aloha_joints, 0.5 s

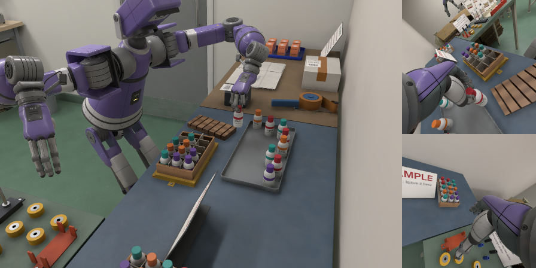R joints 125 112 -66 114 -100 86 -150, 330 -540 274, 0 0 -100, 86 -50 0, 96, tips 15 -12 123, 21 106 124, 4 106 125, -13 107 122. L joints 132 59 -104 105 125 -61 -53, 463 155 155, 1 0 -100, -1 100 0, 16, tips 15 -31 124, 24 -62 125, 6 -63 125, -10 -41 59. Torso joints 406. Base. Camera 1018 -839 741, -51 68 -53, 81 59 -2
[2.310, 1.021, -1.819, 1.835, 2.177, -1.061, -0.918, 0.17, 0.015, -0.031, 0.124, 0.024, -0.062, 0.125, 0.006, -0.063, 0.125, -0.010, -0.041, 0.059, 2.173, 1.952, -1.157, 1.998, -1.738, 1.507, -2.611, 1.00, 0.015, -0.012, 0.123, 0.021, 0.106, 0.124, 0.004, 0.106, 0.125, -0.013, 0.107, 0.122, 0.406, 0.000, 0.000, 0.000]

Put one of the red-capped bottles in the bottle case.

[2.362, 0.858, -1.784, 2.044, 2.245, -1.052, -0.907, 0.01, 0.016, -0.046, 0.120, 0.023, -0.056, 0.123, 0.006, -0.056, 0.122, -0.010, -0.042, 0.057, 2.175, 1.950, -1.151, 1.995, -1.736, 1.511, -2.612, 1.00, 0.015, -0.012, 0.123, 0.021, 0.106, 0.124, 0.004, 0.106, 0.125, -0.013, 0.107, 0.122, 0.404, 0.000, 0.000, 0.000]
